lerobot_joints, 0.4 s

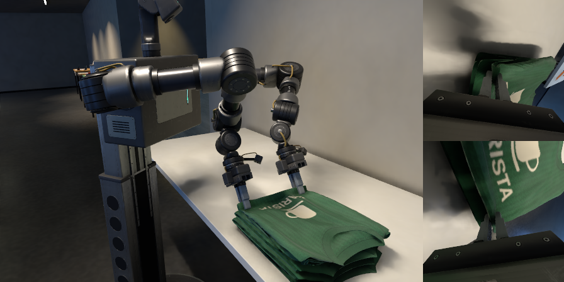R joints 101 -24 -132 114 -76 -13 -6, 415 -63 78, 42 -32 -85, 67 -52 53, 10. L joints 89 28 -117 111 -38 -31 35, 542 106 79, 42 -32 -85, 68 -51 53, 9. Torso joints 764. Base. Camera 765 -910 555, -46 84 -28, 88 47 -4
{"right_j1.pos": 100.6, "right_j2.pos": -23.7, "right_j3.pos": -131.7, "right_j4.pos": 113.7, "right_j5.pos": -75.7, "right_j6.pos": -12.8, "right_j7.pos": -6.2, "right_grip.pos": 9, "left_j1.pos": 89.2, "left_j2.pos": 27.7, "left_j3.pos": -117.5, "left_j4.pos": 111.2, "left_j5.pos": -37.9, "left_j6.pos": -31.3, "left_j7.pos": 34.7, "left_grip.pos": 8, "t1.pos": 763.6, "forward.pos": 0.0, "left.pos": 0.0, "turn_left.pos": 0.0}

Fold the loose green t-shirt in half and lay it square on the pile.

{"right_j1.pos": 101.7, "right_j2.pos": -21.2, "right_j3.pos": -130.1, "right_j4.pos": 114.8, "right_j5.pos": -73.9, "right_j6.pos": -12.4, "right_j7.pos": -8.9, "right_grip.pos": 19, "left_j1.pos": 90.8, "left_j2.pos": 26.2, "left_j3.pos": -117.1, "left_j4.pos": 110.1, "left_j5.pos": -41.6, "left_j6.pos": -27.7, "left_j7.pos": 37.7, "left_grip.pos": 19, "t1.pos": 763.1, "forward.pos": 0.0, "left.pos": 0.0, "turn_left.pos": 0.0}
